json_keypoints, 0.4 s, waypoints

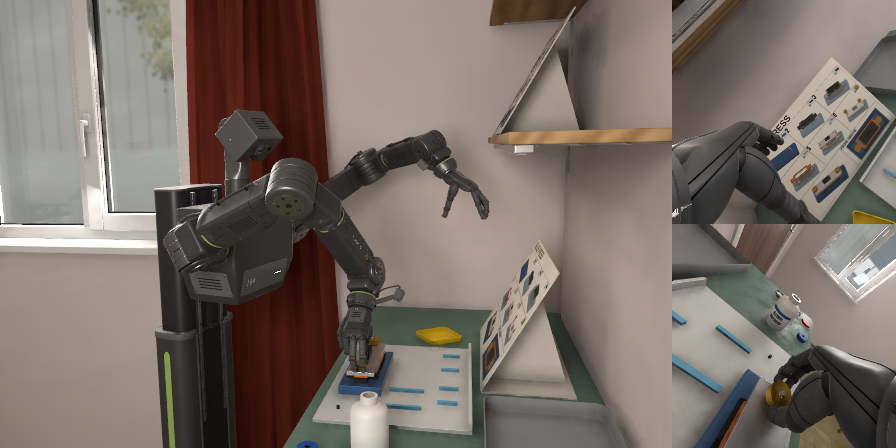R 443 -122 69, 0 -1 -100, 16 -99 1, 26, tips 12 20 104, 22 57 105, 5 60 106, -9 36 47, -18 35 43. L 559 270 344, 0 0 -100, -100 0 0, 81, tips 13 10 103, 18 -89 104, 3 -90 105, -11 -90 102, -24 -88 86. Base. Camera 939 -1207 527, -45 88 -13, 89 45 -2
{"right": {"points": [442.9, -121.8, 188.7, 439.0, -100.0, 68.6, 446.2, -145.0, 68.8], "thumb": [11.8, 20.3, 104.1], "index": [22.0, 57.5, 105.5], "middle": [5.1, 59.6, 105.7], "ring": [-8.7, 36.1, 47.3], "little": [-18.1, 34.8, 42.7]}, "left": {"points": [559.2, 270.1, 463.7, 508.6, 270.0, 343.8, 609.2, 270.0, 343.6], "thumb": [12.7, 10.4, 103.3], "index": [17.7, -89.1, 104.2], "middle": [3.3, -89.6, 105.2], "ring": [-10.5, -90.1, 102.1], "little": [-23.7, -87.9, 85.7]}, "base": [0.0, 0.0, 0.000]}

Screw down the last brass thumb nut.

{"right": {"points": [442.2, -122.2, 188.5, 437.0, -93.5, 68.4, 446.3, -152.2, 68.6], "thumb": [12.0, 11.9, 103.7], "index": [20.8, 65.9, 104.6], "middle": [6.8, 67.5, 104.9], "ring": [-8.7, 35.6, 49.2], "little": [-17.6, 34.0, 43.3]}, "left": {"points": [559.1, 270.1, 463.5, 508.6, 270.1, 343.6, 609.2, 270.1, 343.5]}, "base": [-0.4, 0.1, 0.000]}
